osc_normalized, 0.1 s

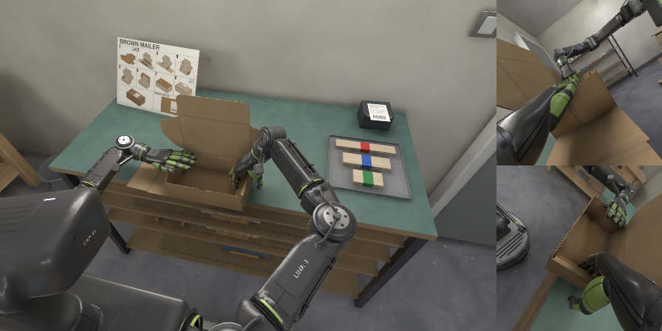R 543 -135 847, -2 -21 -98, 4 98 -21, 69, tips 15 17 124, 21 98 126, 4 104 126, -13 97 121, -28 94 107. L 547 135 816, -10 -63 -77, 1 77 -63, 27, tips 49 -105 75, 26 -141 101, 5 -153 101, -18 -145 97, -40 -123 85. Base. Camera -10 -272 1564, 66 17 -73, 23 -97 -2

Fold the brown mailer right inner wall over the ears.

[0.002, 0.009, -0.005, 0.018, -0.010, 0.000, -0.30, 0.000, 0.000, 0.000, 0.000, 0.000, 0.000, 0.000, 0.000, 0.000, 0.000, 0.000, 0.000, 0.000, 0.000, 0.000, 0.000, 0.000, 0.000, 0.000, 0.000, 0.000, 0.43, 0.001, -0.008, -0.006, 0.000, 0.000, 0.000, 0.000, 0.000, 0.000, 0.000, 0.000, 0.000, 0.000, 0.000, 0.000, 0.000, 0.000, 0.000]
